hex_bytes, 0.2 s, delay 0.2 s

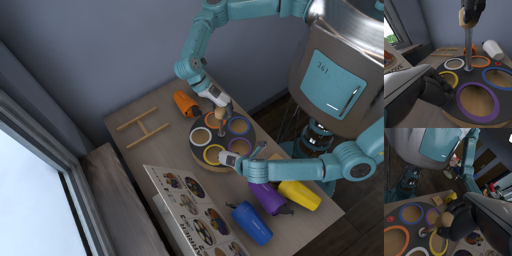R 13 782 571, 0 100 0, 84 0 -55, 33, tips 16 22 124, 22 70 125, 4 70 125. L 44 933 466, 13 87 48, 96 1 -27, 0, tips 14 -38 124, 21 -48 125, 5 -47 123. Base. Camera 1015, -10 83 54, 99 12 0

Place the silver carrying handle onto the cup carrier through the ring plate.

7F97FF84C800800800CFD800800800800800800800800800800800800800800800FFF800800800800800800800800800800800800
